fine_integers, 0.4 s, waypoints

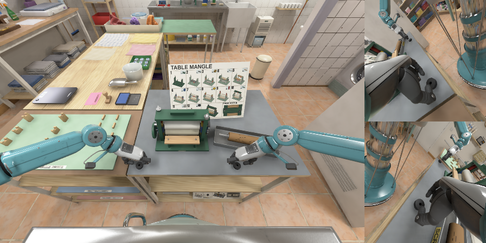R 349 -245 28, 0 0 -100, 1 100 0, 19, tips 17 23 107, 17 71 108, 6 44 74. L 351 190 29, -1 1 -100, 1 100 1, 19, tips 17 -23 106, 17 -71 107, 6 -43 74. Base. Head 0 50. Camera 116 0 594, 64 0 -77, 0 -100 0
34946,-24499,2792,-106,-31383,12,1927,1693,2300,10666,1669,7097,10804,627,4356,7427,35101,18966,2893,-84,-31339,-81,1936,1708,-2287,10602,1725,-7113,10721,634,-4333,7410,0,0,0,-13,8737

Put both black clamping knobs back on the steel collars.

35055,-24396,1851,-198,-31477,114,2719,1593,1700,10666,1569,7597,10804,629,4357,7439,35207,18970,1925,-56,-31442,46,2723,1608,-1687,10602,1625,-7613,10721,636,-4341,7345,-1,67,3,-178,8713
